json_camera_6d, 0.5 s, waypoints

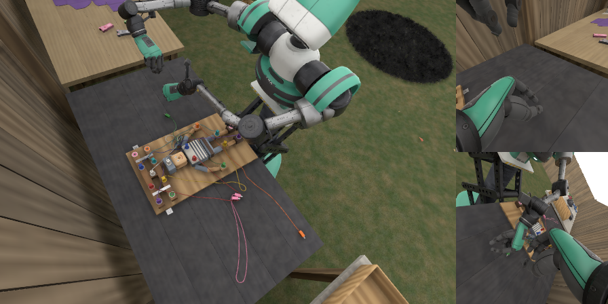R -315 -353 942, -23 60 77, 83 54 -17, 11, tips 22 31 124, 21 63 126, 5 50 120, -9 33 67, -20 34 60. L -281 -295 1100, -19 -3 98, 98 -11 18, 0, tips 23 -34 126, 21 -57 126, 6 -35 74, -9 -33 67, -20 -34 60. Base. Camera 928, 12 -46 -88
{"right": {"position": [-0.315, -0.353, 0.942], "rotation": [0.516, -0.597, 0.614, 0.826, 0.537, -0.172], "gripper": 0.011, "thumb": [0.022, 0.031, 0.124], "index": [0.021, 0.063, 0.126], "middle": [0.005, 0.050, 0.120], "ring": [-0.009, 0.033, 0.067], "little": [-0.020, 0.034, 0.060]}, "left": {"position": [-0.281, -0.295, 1.100], "rotation": [-0.099, -0.994, -0.046, 0.978, -0.105, 0.182], "gripper": 0.000, "thumb": [0.023, -0.034, 0.126], "index": [0.021, -0.057, 0.126], "middle": [0.006, -0.035, 0.074], "ring": [-0.009, -0.033, 0.067], "little": [-0.020, -0.034, 0.060]}, "base": [0.000, 0.000, 0.000]}

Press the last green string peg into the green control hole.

{"right": {"position": [-0.315, -0.353, 0.942], "rotation": [0.516, -0.596, 0.615, 0.826, 0.537, -0.172], "gripper": 0.011, "thumb": [0.022, 0.031, 0.124], "index": [0.021, 0.063, 0.126], "middle": [0.005, 0.050, 0.120], "ring": [-0.009, 0.033, 0.067], "little": [-0.019, 0.034, 0.060]}, "left": {"position": [-0.277, -0.274, 1.080], "rotation": [-0.098, -0.994, -0.047, 0.978, -0.105, 0.181], "gripper": 0.000, "thumb": [0.023, -0.034, 0.126], "index": [0.021, -0.057, 0.126], "middle": [0.006, -0.035, 0.074], "ring": [-0.009, -0.033, 0.068], "little": [-0.019, -0.035, 0.060]}, "base": [0.000, 0.000, 0.000]}
